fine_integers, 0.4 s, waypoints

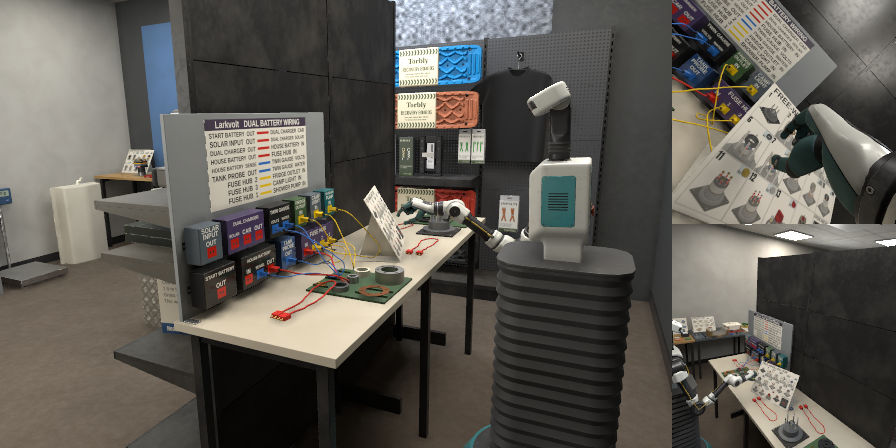R 607 -266 1025, 78 4 -63, 60 26 76, 16, tips 14 25 125, 15 69 125, 6 43 74, -10 40 66, -21 39 59. Base. Camera -81 1672 1453, 45 -87 -21, -89 -46 -2
60683,-26575,102519,14157,18912,7235,1629,1442,2488,12464,1543,6921,12542,635,4312,7403,-979,4049,6567,-2138,3885,5946,0,0,0

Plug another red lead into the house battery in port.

59816,-25048,92909,15865,18407,8582,1587,1447,2493,12465,1537,6875,12535,625,4342,7360,-982,4053,6556,-2076,3900,5860,-5,8,-6
